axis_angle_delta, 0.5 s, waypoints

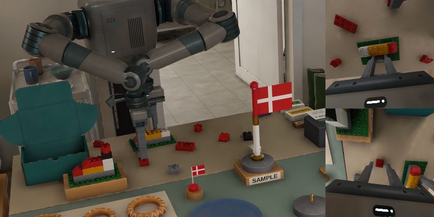R 670 -155 48, 0 0 -100, -98 22 0, 50. L 505 -69 33, 0 0 -100, -12 -99 0, 30. Base. Camera 2251 -619 832, -88 31 -36, 37 92 -10

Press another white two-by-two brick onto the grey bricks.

right position: 0.0 0.0 0.0; rotation: -0.99 0.15 -0.06 0.1
left position: 0.0 0.1 -1.8; rotation: -0.47 -0.88 -0.08 0.1; gripper: 0.0
base: 0.0 0.1 0.0
